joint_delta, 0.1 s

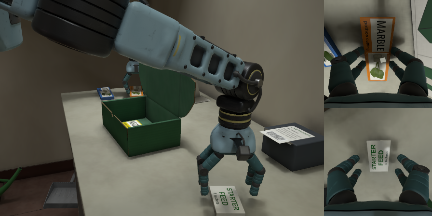R joints 68 58 -92 76 83 -68 -139, 502 -380 46, -1 0 -100, -94 35 0, 81, tips 19 -48 131, 19 50 131, -19 50 131, -19 -49 131. L joints 74 50 -104 61 -86 62 -4, 530 409 32, 0 0 -100, 97 -25 0, 53, tips 19 33 131, 19 -36 131, -19 -35 131, -19 34 131. Torso joints 743. Base. Camera 193 -816 391, 33 88 -33, 94 -35 1

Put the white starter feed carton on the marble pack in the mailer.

R475479497466497528492478t500513500i500488500m500489500r500512500 L566566504616475557564485t500492499i500510498m500510499r500492499
